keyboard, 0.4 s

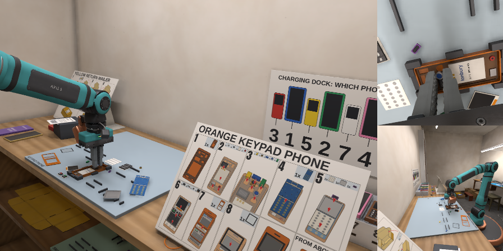R -305 453 1012, 0 100 0, -65 0 -76, 9. Base. Camera 496, 1 28 96, 100 -5 0

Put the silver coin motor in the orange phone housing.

> f10 s2 x1
